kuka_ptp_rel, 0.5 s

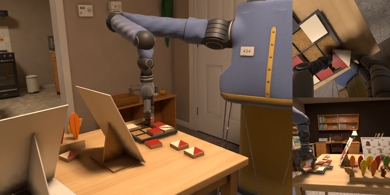R joints 121 70 -129 139 -77 0 -60, 477 -398 40, -1 0 -100, -82 -57 1, 48, tips 0 -35 176, 15 36 178, -15 36 178. Torso joints 563. Camera 1443 356 435, -76 -60 -23, -61 79 -4

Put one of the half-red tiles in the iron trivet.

PTP_REL {A1 1.41, A2 0.20, A3 1.15, A4 0.42, A5 -1.39, A6 2.04, A7 0.92}
GRIP(31.2)
SET_thumb({thumb_x 0.0, thumb_y 12.1, thumb_z -4.9})
SET_index({index_x 0.0, index_y -11.2, index_z -3.2})
SET_middle({middle_x 0.0, middle_y -12.1, middle_z -3.3})
